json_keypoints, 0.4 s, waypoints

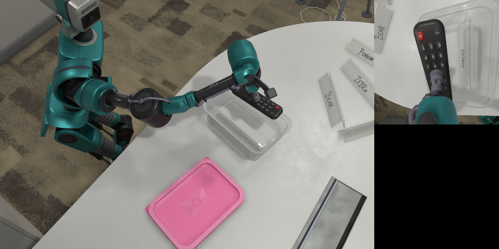R 578 -352 144, 34 -10 -94, -75 -63 -21, 0. Camera 300 -899 950, 6 52 -85, 99 -14 -1
{"arm": {"points": [537.6, -340.5, 256.6, 585.7, -345.9, 146.3, 570.7, -358.4, 142.2]}}

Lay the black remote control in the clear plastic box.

{"arm": {"points": [566.5, -338.7, 203.5, 586.8, -344.8, 84.9, 571.1, -357.1, 84.5]}}
